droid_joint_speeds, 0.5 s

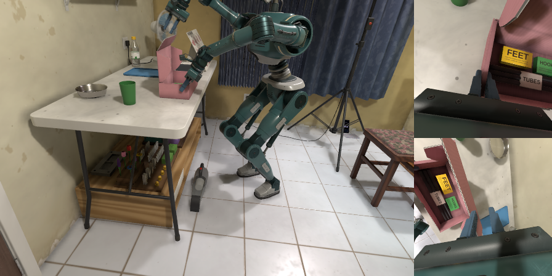R joints 126 23 -109 84 92 -87 -4, 567 -140 1056, 45 -23 -86, 75 -42 51, 27. L joints 99 28 -118 98 65 -42 57, 556 59 796, 48 -26 -84, -48 -88 0, 9. Torso joints 280. Base. Camera 902 1215 1153, -35 -81 -47, -93 37 4

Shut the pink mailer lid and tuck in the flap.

[-0.20, -0.13, 0.07, -0.63, 0.16, -0.06, -0.46, 0.45, 0.00, 0.00, 0.00, 0.00, 0.00, 0.00, 0.00, 1.00, 0.000, 0.000, 0.000, 0.000]
